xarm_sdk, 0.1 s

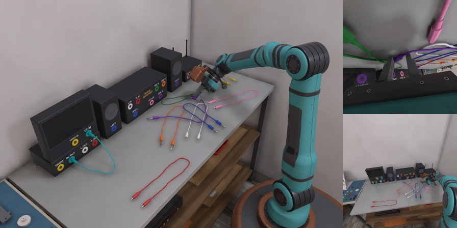R 661 -187 17, 39 58 -72, -83 55 0, 30. Camera -19 1035 955, 46 -66 -60, -83 -56 -2
arm.set_servo_cartesian([661.0, -187.1, 17.3, 179.9, 44.3, -123.6])
arm.set_gripper_position(228)

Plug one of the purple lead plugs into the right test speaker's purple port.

arm.set_servo_cartesian([660.5, -187.8, 46.3, 179.7, 45.5, -123.8])
